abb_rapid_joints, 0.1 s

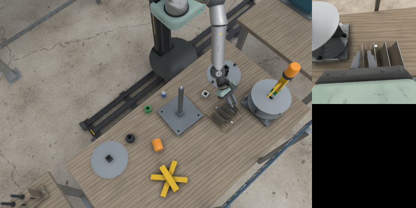R joints 6 55 -20 90 -67 -26 -117, 738 -194 793, 71 0 -71, 0 -100 0, 19. Torso joints 471. Base. Camera 959 -832 2178, -34 21 -92, 64 76 -7
MoveAbsJ [6.2,55.4,-19.7,89.8,-66.5,-25.8,-116.6], vmax, fine, tool0;
g_MoveTo 19.2;
Set_torso [470.6];
Set_base [0.0,0.0,0.0];

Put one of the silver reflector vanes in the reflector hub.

MoveAbsJ [6.2,57.7,-19.6,87.8,-65.1,-25.8,-117.3], vmax, fine, tool0;
Set_base [0.0,-0.1,0.0];
